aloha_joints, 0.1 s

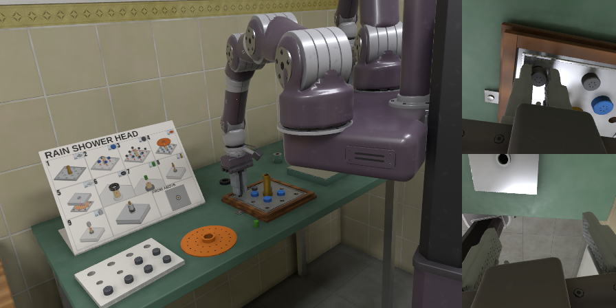R joints 56 12 26 101 1 41 -57, 263 -491 315, 0 0 -100, 0 -100 0, 94. L joints -34 74 13 61 0 32 20, 461 -86 40, -1 0 -100, -25 -97 0, 18. Torso joints 856. Base. Camera -211 756 510, 61 -73 -31, -79 -61 -10
[-0.599, 1.298, 0.222, 1.063, 0.005, 0.563, 0.347, 0.19, 0.984, 0.204, 0.447, 1.767, 0.009, 0.721, -0.991, 1.00, 0.856, 0.000, 0.000, 0.000]

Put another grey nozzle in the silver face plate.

[-0.599, 1.322, 0.218, 1.042, 0.004, 0.562, 0.347, 0.00, 0.983, 0.206, 0.447, 1.766, 0.009, 0.721, -0.989, 1.00, 0.856, 0.000, 0.000, 0.000]
